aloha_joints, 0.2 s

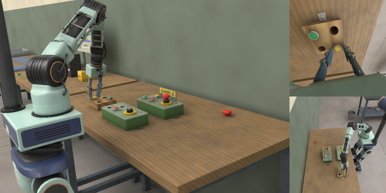R joints -27 54 33 82 -18 38 -37, 412 515 73, -4 32 -95, -99 -11 1, 41. Torso joints 416. Base. Camera -275 -1117 522, 51 82 -27, 84 -54 -7
[-0.469, 0.935, 0.571, 1.435, -0.322, 0.667, -0.654, 0.29, 0.416, 0.000, 0.000, 0.000]

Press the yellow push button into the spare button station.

[-0.471, 0.941, 0.568, 1.437, -0.325, 0.658, -0.654, 0.28, 0.416, 0.000, 0.000, 0.000]
